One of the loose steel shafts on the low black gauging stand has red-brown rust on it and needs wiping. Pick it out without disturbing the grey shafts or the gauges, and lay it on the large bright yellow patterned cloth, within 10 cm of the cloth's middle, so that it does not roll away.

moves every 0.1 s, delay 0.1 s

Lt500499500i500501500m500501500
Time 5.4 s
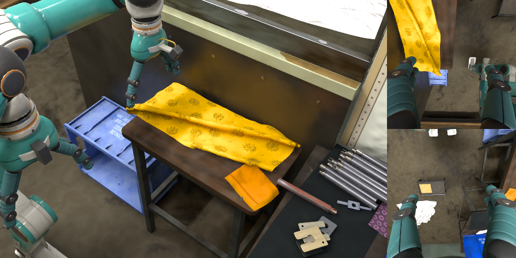C547 R441631340500600500561500579126t500425646i512574647m488574647e401604286 L477642421500600501439501421126t500575645i512426647m488426647e454618484

L504501498499501498500t500491500i500509500m500509500
L509504496497502495500t500488500i500512500m500512500e497498502
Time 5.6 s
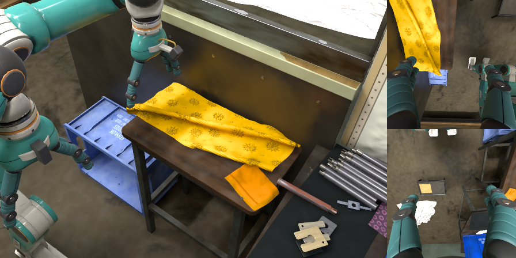C547 R441631340500600500561500579126t500425646i512574647m488574647e401604286 L477642421501600501438501421126t500574646i512427647m488427647e454618484

L516507493495502492500t500489500i500511500m500511500e496501503
L523509490494503490500t500492500i500511500m500511500e498505501
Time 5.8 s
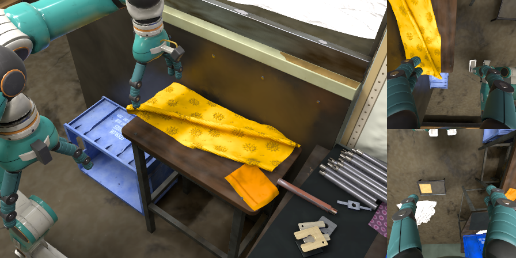C547 R441631340500600500561500579126t500425646i512574647m488574647e401604286 L480643419505600498437501422113t500565646i512436647m488436647e453618484

L531512486494504488500t500493500i500511500m500511500
L537515482493504487500t500494500i500511500m500511500
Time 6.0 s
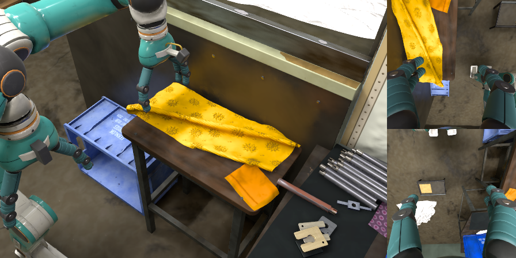C547 R441631340500600500561500579126t500425646i512574647m488574647e401604286 L486645417512599493435503424102t500561646i512442647m488442647e453618484

L540516481493504487500t500494500i500511500m500511500
L542516480493504488500t500494500i500511500m500511500
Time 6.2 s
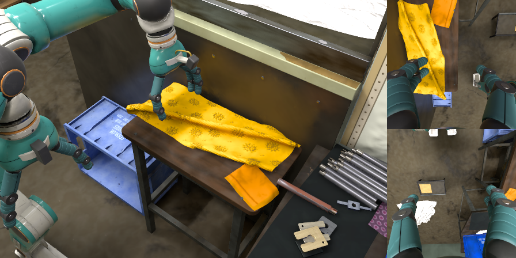C547 R441631340500600500561500579126t500425646i512574647m488574647e401604286 L494649412521597488434505425092t500557646i512448647m488448647e453619484

L542517480492505487500t500493500i500511500m500511500
L542517480492505487500t500492500i500511500m500511500
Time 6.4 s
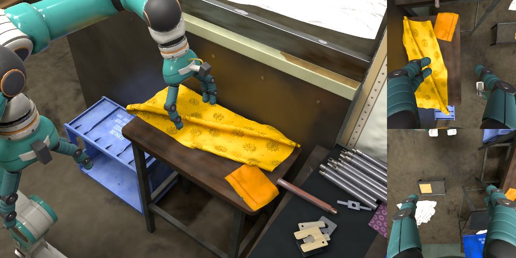C547 R441631340500600500561500579126t500425646i512574647m488574647e401604286 L503652408528594482432507427082t500554646i512455647m488455647e454619483

L542517480493504487500t500491500i500512500m500512500
L542516480493504487500t500491500i500512500m500512500
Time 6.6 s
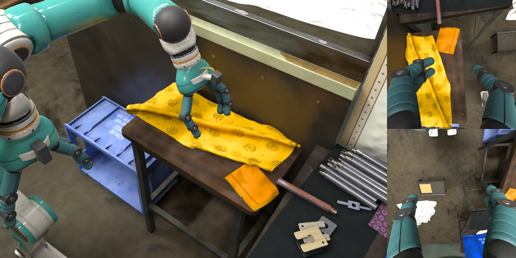C547 R441631340500600500561500579126t500425646i512574647m488574647e401604286 L512656403536590476430509429071t500549646i512461647m488461647e455620482

L542517480492504487500t500491500i500511500m500511500
L542517480492504487500t500491500i500506500m500506500
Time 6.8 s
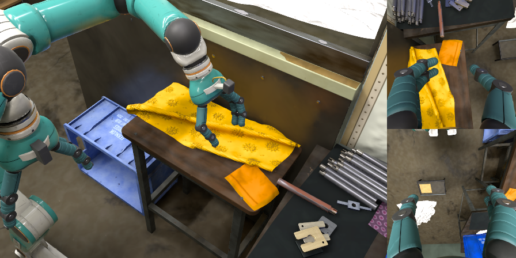C547 R441631340500600500561500579126t500425646i512574647m488574647e401604286 L522659399543585470429512431058t500543646i512468647m488468647e457619480

L542517479492504487500t500489500i500504500m500504500
L542517479492504488500t500488500
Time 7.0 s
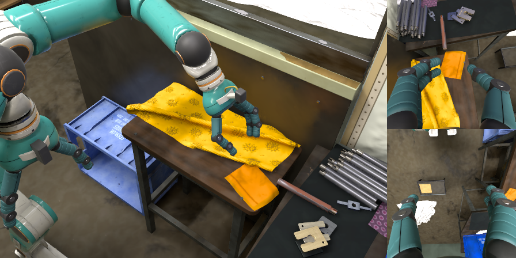C547 R441631340500600500561500579126t500425646i512574647m488574647e401604286 L531663395550579465428515432049t500538646i512472647m488472647e459620478

L542518480492504488500t500497499i500504499m500504499
L542518480493504487500t500491497i500509498m500509498
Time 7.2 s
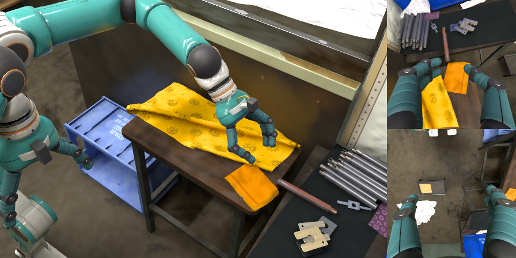C547 R441631340500600500561500579126t500425646i512574647m488574647e401604286 L540666390555573459428517433041t500531646i512473647m488473647e462623475

L538517480493504487500t500497500i500500499m500500499
L532515483493504488500i500497500m500497500
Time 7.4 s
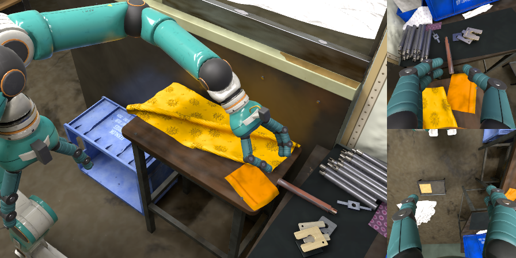C547 R441631340500600500561500579126t500425646i512574647m488574647e401604286 L549669386560565454427521435034t500528645i512478646m488478646e464630471

L525512488493504489500i500495501m500495501
L519509492494503491500
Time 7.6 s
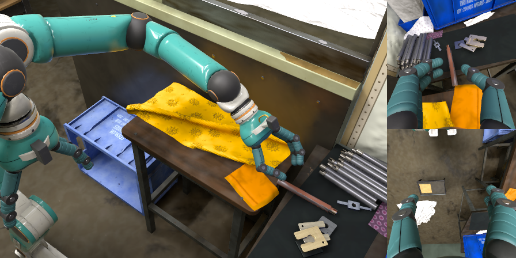C547 R441631340500600500561500579126t500425646i512574647m488574647e401604286 L556672382564557448427523436035t500527646i512475646m488475646e465637466

L511505495496502494500
hold
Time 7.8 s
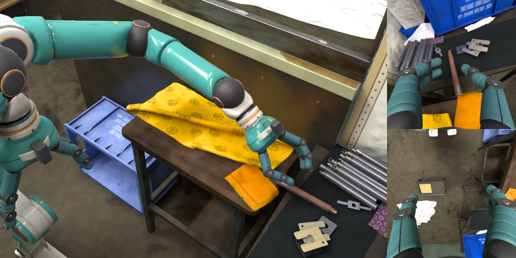C547 R441631340500600500561500579126t500425646i512574647m488574647e401604286 L559674381566551445427525437037t500527646i512474646m488474646e465641464

L501500499
hold
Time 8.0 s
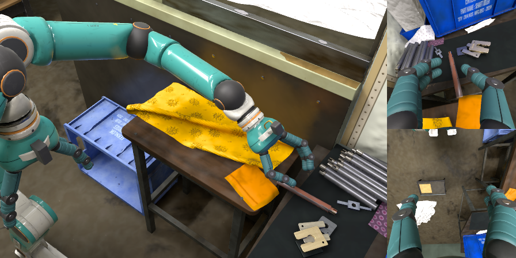C547 R441631340500600500561500579126t500425646i512574647m488574647e401604286 L560673380566550444427526437037t500527646i512473647m488473647e465642463

Lt500498500i500501500m500501500
L502503498t500497499i500502500m500502500
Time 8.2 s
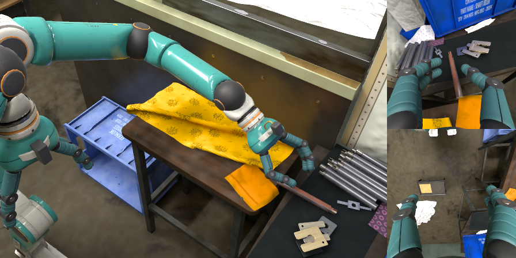C547 R441631340500600500561500579126t500425646i512574647m488574647e401604286 L560674380566550444427526437037t500527646i512473647m488473647e465643463

L505508496t500493498i500505499m500505499
L509516493t500499500i500501500m500501500
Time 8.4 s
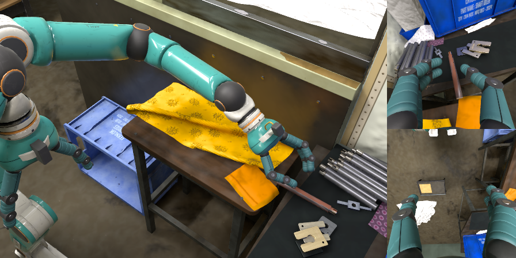C547 R441631340500600500561500579126t500425646i512574647m488574647e401604286 L561674380566550444427526437034t500525645i512475647m488475647e465643463

L512522491500499500500t500501500
L511524491t500503501
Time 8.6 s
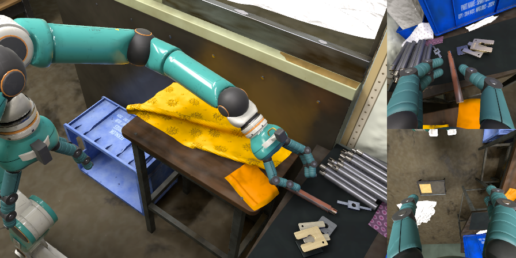C547 R441631340500600500561500579126t500425646i512574647m488574647e401604286 L563678378566550444427526436030t500523645i512476646m488476646e466645460

L509523493
L506518495
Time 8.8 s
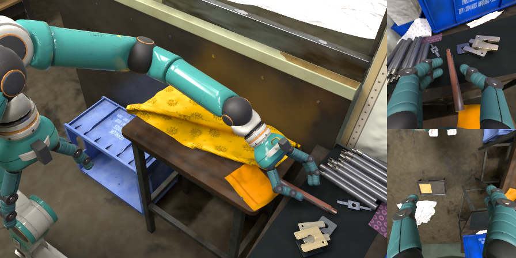C547 R441631340500600500561500579126t500425646i512574647m488574647e401604286 L565684376566550445427525436033t500525645i512476646m488476646e467648456

L503512497
L501506499
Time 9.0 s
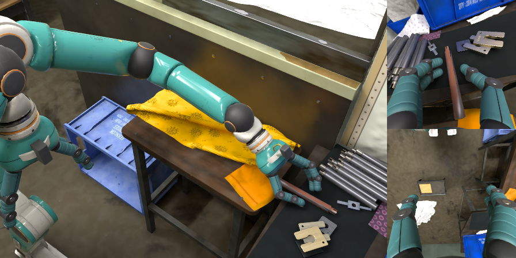C547 R441631340500600500561500579126t500425646i512574647m488574647e401604286 L567687375567550445428525436033t500525646i512475646m488475646e467650453

hold
hold
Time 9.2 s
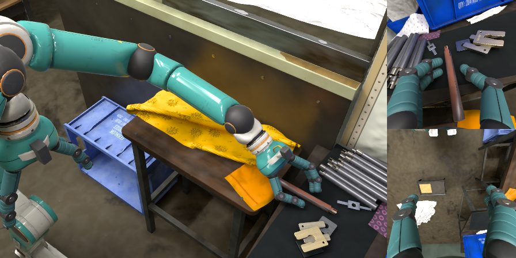C547 R441631340500600500561500579126t500425646i512574647m488574647e401604286 L567687375567550444428525436032t500525645i512475646m488475646e467651452

Lt500495500i500505500m500505500
L501503501
hold
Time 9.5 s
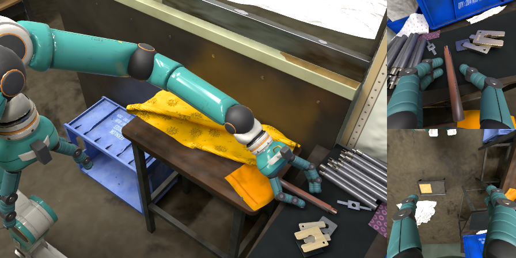C547 R441631340500600500561500579126t500425646i512574647m488574647e401604286 L567687375567550444427525436029t500523645i512477647m488477647e467651452

Lt500495500i500505500m500505500
Lt500495500i500505500m500505500
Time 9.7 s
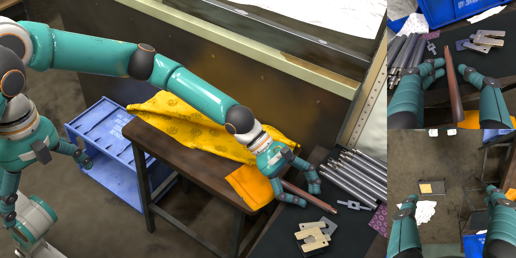C547 R441631340500600500561500579126t500425646i512574647m488574647e401604286 L567687375567550444428525436024t500521645i512480646m488480646e468651452

L500502501t500495500i500505500m500505500
Lt500495500i500505500m500505500
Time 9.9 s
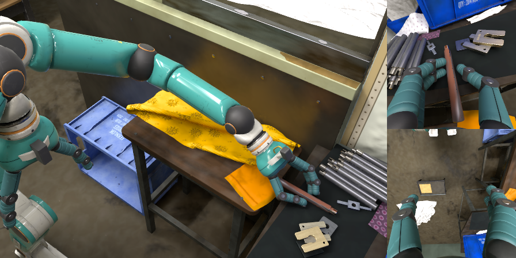C547 R441631340500600500561500579126t500425646i512574647m488574647e401604286 L567688375567550444428525436018t500518646i512483647m488483647e467651452

Lt500495500i500505500m500501500
Lt500494500i500505500m500499500
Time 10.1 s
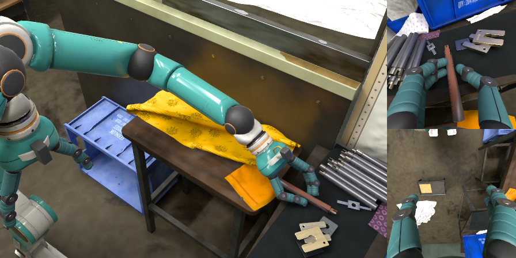C547 R441631340500600500561500579126t500425646i512574647m488574647e401604286 L567688375567550444428525436014t500516646i512486647m488484647e467651452

Lt500499500i500505500m500499500
Li500505500
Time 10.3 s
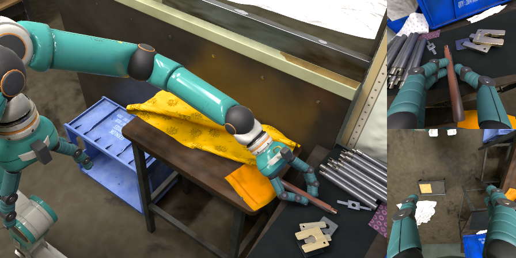C547 R441631340500600500561500579126t500425646i512574647m488574647e401604286 L567688375567550444428526436010t500513646i512488647m488484647e467651452

Li500505500
Li500505500
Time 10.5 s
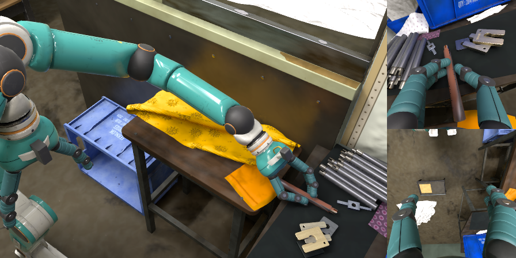C547 R441631340500600500561500579126t500425646i512574647m488574647e401604286 L567688375567550445428526436009t500514646i512491647m488484647e467651452

Li500505500
Li500506500
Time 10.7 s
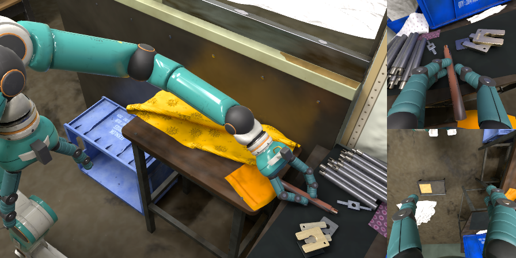C547 R441631340500600500561500579126t500425646i512574647m488574647e401604286 L567688375567550445428526436009t500514646i512492647m488484647e467651452

Li500507499
Lt500494498i500505498m500504499
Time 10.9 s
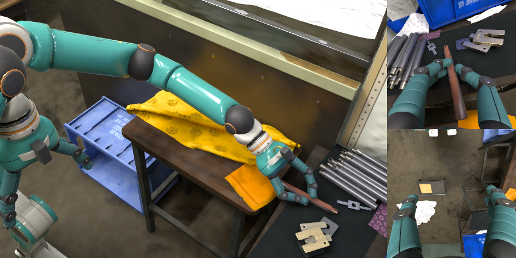C547 R441631340500600500561500579126t500425646i512574647m488574647e401604286 L567687375567550445428526436009t500515646i512494648m488484647e467651452

Lt500486494i500510494m500510496
Lt500478489i500516490m500516493
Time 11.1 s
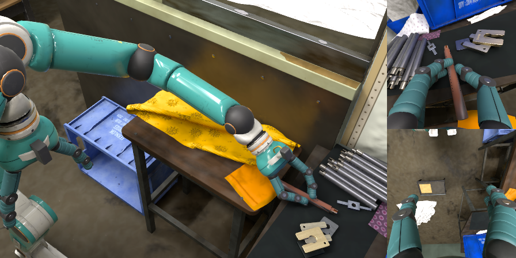C547 R441631340500600500561500579126t500425646i512574647m488574647e401604286 L567688375567550445428526436006t500513646i512496647m488485646e467651452

Lt500482491i500512493m500515494
Lt500482491i500510495m500517494
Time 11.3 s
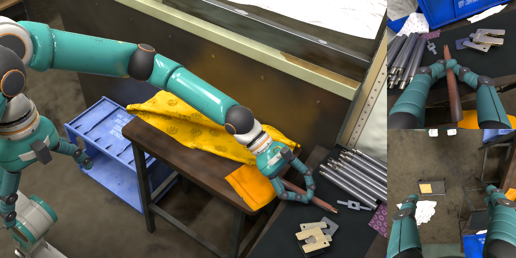C547 R441631340500600500561500579126t500425646i512574647m488574647e401604286 L567688375567550445428526436000t500509644i512502643m488485646e467651452

Lt500482490m500518493
Li500509495
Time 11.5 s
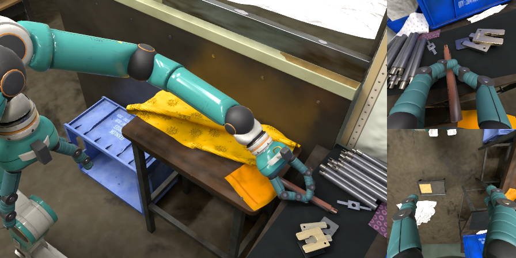C547 R441631340500600500561500579126t500425646i512574647m488574647e401604286 L567688375567550445428526436000t500509644i512503643m488484646e467651452

L500501500500500500500
hold
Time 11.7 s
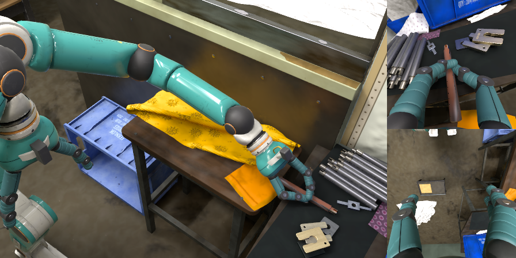C547 R441631340500600500561500579126t500425646i512574647m488574647e401604286 L567688375567550445428526436000t500509644i512503643m488484646e467651452

hold
hold
L501497500e502495501
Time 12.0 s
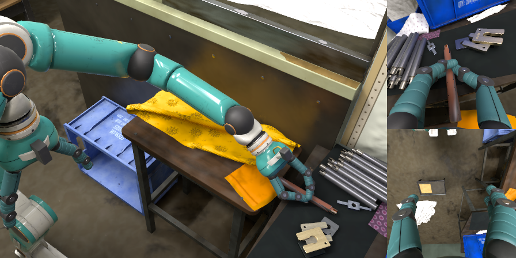C547 R441631340500600500561500579126t500425646i512574647m488574647e401604286 L567688375567550445428526436000t500509644i512503643m488484646e467651452

L501492500
L501482500t500485492i500507496m500516493
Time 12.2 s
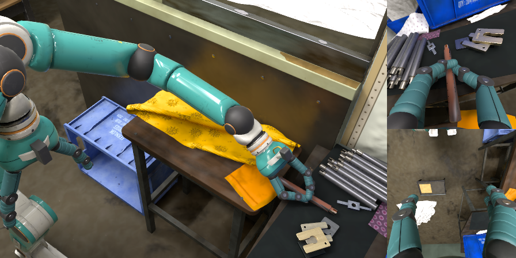C547 R441631340500600500561500579126t500425646i512574647m488574647e401604286 L567688375567550445428526436000t500509644i512503643m488484647e468650452

L499474501t500483492i500508496m500518493
L494469506t500482491i500509495
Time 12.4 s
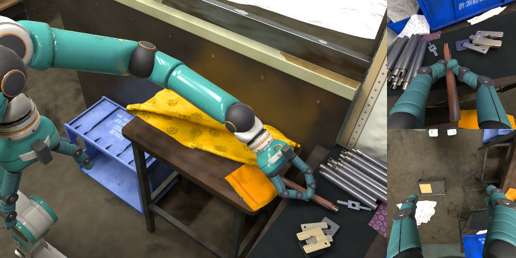C547 R441631340500600500561500579126t500425646i512574647m488574647e401604286 L567685375567550445428526436000t500509643i512503643m488484647e468649453

L488469512
L478478522500499500500
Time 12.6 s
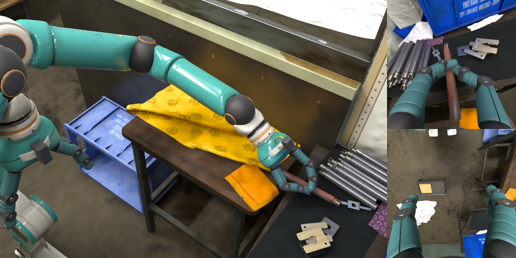C547 R441631340500600500561500579126t500425646i512574647m488574647e401604286 L566678376567550445428526436000t500508644i512503643m488484647e468646456

L470488530500497500500
L465495534500496500500m500519492e474489542
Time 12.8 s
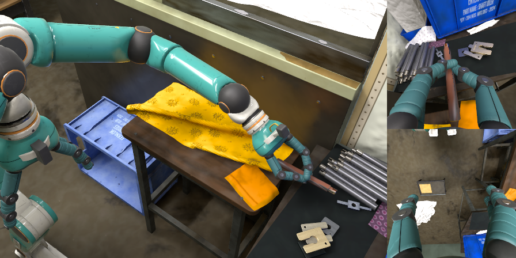C547 R441631340500600500561500579126t500425646i512574647m488574647e401604286 L561673380567550445428526435000t500508644i512503643m488484647e466643462

L465497534500495500500
L465499535500494500500
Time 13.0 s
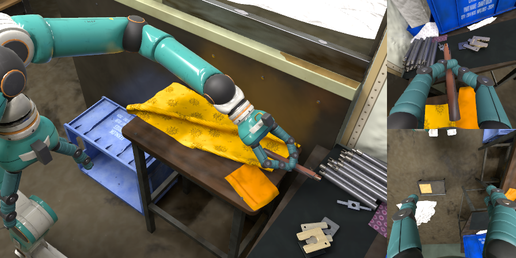C547 R441631340500600500561500579126t500425646i512574647m488574647e401604286 L554672388569550448430526433000t500508644i512503643m488484647e460640471

L465499536500494500500
L465499536500494500500
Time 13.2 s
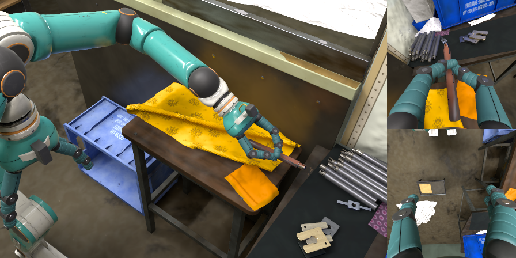C547 R441631340500600500561500579126t500425646i512574647m488574647e401604286 L546672395571550451433526430000t500508644i512503643m488484647e453641479

L465499535500494500500
L466501535500494500500e458508524
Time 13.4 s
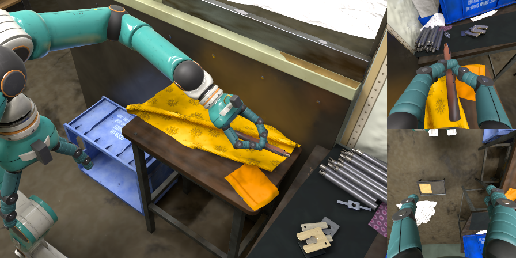C547 R441631340500600500561500579126t500425646i512574647m488574647e401604286 L539672403573550454436526428000t500508644i512503643m488484647e445642485

L466504535500494500500e456508521
L467511534500494500500e454511517
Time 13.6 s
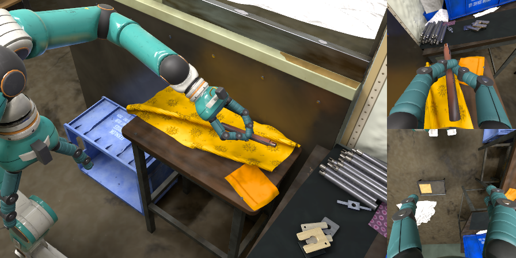C547 R441631340500600500561500579126t500425646i512574647m488574647e401604286 L531672410575550457439526425000t500508644i512503643m488484647e436644491

L470516530500494500500e456514512
L475518524500494500500e462516506
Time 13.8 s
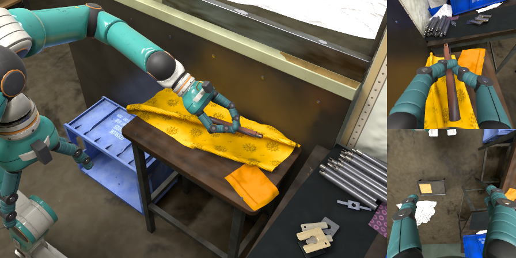C547 R441631340500600500561500579126t500425646i512574647m488574647e401604286 L524674417577550460443526422000t500508644i512503643m488484647e426646494

L481517519500494500500e468516501
L485515514500495500500e475513499
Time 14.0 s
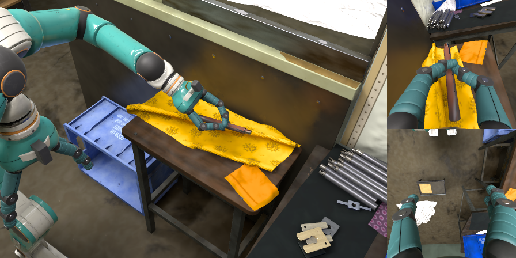C547 R441631340500600500561500579126t500425646i512574647m488574647e401604286 L519678423578550463446526420000t500508644i512503643m488484647e417650496

L489511510500496500500e482509499
L494506505
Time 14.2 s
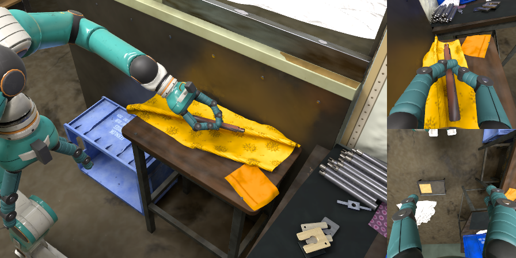C547 R441630340500600500561500579126t500425646i512574647m488574647e401604286 L515682426580550466449525418000t500508644i512503643m488484647e412653496

hold
hold
